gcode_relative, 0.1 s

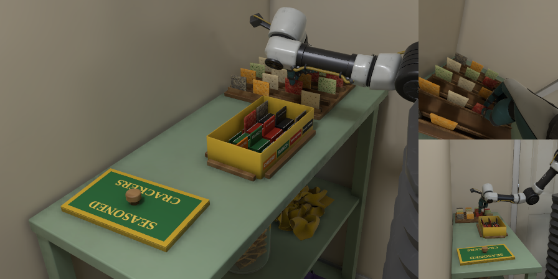R 420 -565 65, 15 -13 -98, -35 -93 7, 0, tips 15 38 124, 16 54 125, 7 44 73, -10 40 65, -22 39 59. Base. Camera 186 629 589, 33 -80 -50, -93 -35 -5

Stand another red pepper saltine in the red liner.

G91 G1 X-0.5 Y0.8 Z7.9
M100 (middle) 0.0 0.1 -1.1
M100 (little) 0.0 1.0 -1.0
